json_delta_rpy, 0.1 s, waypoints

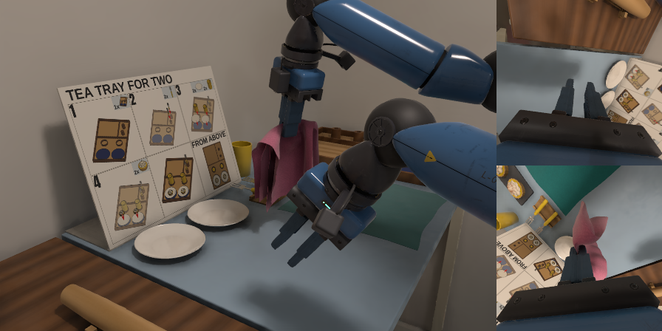R 609 -117 212, 20 -11 -97, -85 48 -22, 3. L 487 102 107, 57 -2 -82, 82 -3 57, 22. Base. Camera 254 577 411, 51 -80 -33, -84 -54 0

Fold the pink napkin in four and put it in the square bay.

{"right": {"position": {"x": 5.9, "y": -14.6, "z": 4.2}, "rotation": {"roll": -1.3, "pitch": -1.8, "yaw": 8.7}, "grip": 0.06}, "left": {"position": {"x": -0.1, "y": 0.0, "z": -0.8}, "rotation": {"roll": 0.0, "pitch": 0.2, "yaw": 0.0}}}
